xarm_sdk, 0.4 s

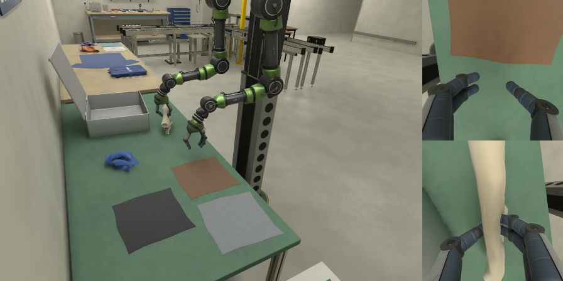R 413 -256 73, -16 5 -99, -94 31 17, 9, tips 0 -11 144, 12 15 146, -12 15 147. L 399 172 83, 0 0 -100, 100 0 0, 46, tips 0 32 145, 12 -31 147, -12 -31 146. Base. Camera 907 1238 817, -42 -75 -51, -88 47 4
right.set_servo_cartesian([413.4, -255.6, 73.2, 170.5, 0.0, -108.0])
right.set_gripper_position(60)
right.move_thumb(0.0, -11.4, 143.6)
right.move_index(11.5, 14.7, 146.2)
right.move_middle(-11.5, 14.5, 146.6)
left.set_servo_cartesian([398.6, 171.5, 82.6, -180.0, -0.2, 89.8])
left.set_gripper_position(309)
left.move_thumb(0.0, 32.0, 145.4)
left.move_index(11.5, -30.7, 146.6)
left.move_middle(-11.5, -31.0, 146.4)
base.move(0.0, 0.0, 0.0)

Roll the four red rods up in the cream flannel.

right.set_servo_cartesian([392.3, -250.2, 57.1, 162.1, 0.0, -108.0])
right.set_gripper_position(0)
right.move_thumb(0.0, -2.6, 140.0)
right.move_index(11.5, 5.1, 142.3)
right.move_middle(-11.5, 5.6, 143.3)
left.set_servo_cartesian([398.5, 171.8, 82.6, -180.0, -0.2, 89.8])
left.set_gripper_position(311)
left.move_thumb(0.0, 32.1, 144.8)
left.move_index(11.5, -31.4, 146.4)
left.move_middle(-11.5, -31.1, 146.3)
